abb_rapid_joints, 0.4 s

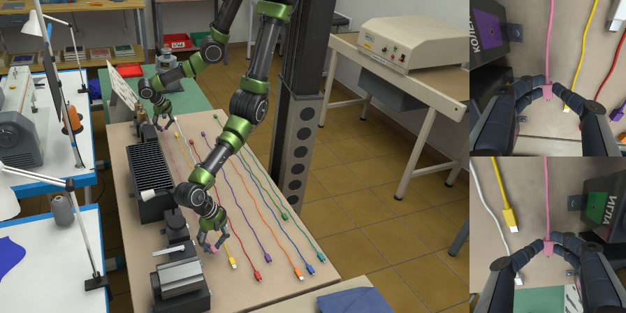R joints 0 16 50 -10 -104 -7, 463 -246 842, 4 -8 -100, 98 18 2, 9, tips 0 -13 144, 12 12 146, -12 14 147. L joints 46 14 54 -24 -98 -30, 314 535 841, 1 8 -100, -98 -18 -3, 9, tips 0 14 145, 12 -12 146, -12 -13 146. Torso joints 845. Base. Camera 417 1325 1768, -16 -80 -58, -98 17 4
T_ROB_R: MoveAbsJ [-0.4,16.4,50.2,-9.9,-104.0,-7.3], vmax, fine, tool0;
T_ROB_R: g_MoveTo 9.1;
T_ROB_R: Set_thumb [0.0,-13.5,144.5];
T_ROB_R: Set_index [11.5,11.8,146.2];
T_ROB_R: Set_middle [-11.5,13.7,146.8];
T_ROB_L: MoveAbsJ [46.0,13.8,53.9,-24.3,-97.8,-30.3], vmax, fine, tool0;
T_ROB_L: g_MoveTo 9.2;
T_ROB_L: Set_thumb [0.0,14.0,144.5];
T_ROB_L: Set_index [11.5,-11.6,146.1];
T_ROB_L: Set_middle [-11.5,-13.0,146.4];
Set_torso [845.0];
Set_base [0.0,0.0,0.0];

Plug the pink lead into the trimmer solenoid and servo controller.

T_ROB_R: MoveAbsJ [1.8,13.4,59.1,-16.3,-107.1,-19.3], vmax, fine, tool0;
T_ROB_R: g_MoveTo 0.0;
T_ROB_R: Set_thumb [0.0,5.1,136.0];
T_ROB_R: Set_index [11.5,-2.2,140.2];
T_ROB_R: Set_middle [-11.5,-2.8,139.8];
T_ROB_L: MoveAbsJ [42.0,6.9,67.6,-26.3,-102.0,-37.4], vmax, fine, tool0;
T_ROB_L: g_MoveTo 0.0;
T_ROB_L: Set_thumb [0.0,-4.5,136.0];
T_ROB_L: Set_index [11.5,2.4,140.1];
T_ROB_L: Set_middle [-11.5,2.6,139.9];
